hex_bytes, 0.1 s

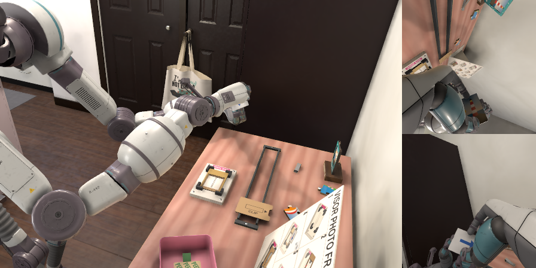R 149 511 1048, 26 52 81, 89 -46 1, 19, tips 22 30 153, 23 85 154, 9 55 81. L 157 536 1071, -9 -79 -61, -29 -56 78, 31, tips 22 -22 153, 22 -94 154, 9 -54 86. Base. Camera 776, 2 54 84, 100 -4 0

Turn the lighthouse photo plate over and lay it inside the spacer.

800800800800800800F70800800800800800800800800800800800800800800800A768008137FF7F57E880B80080681C800800800
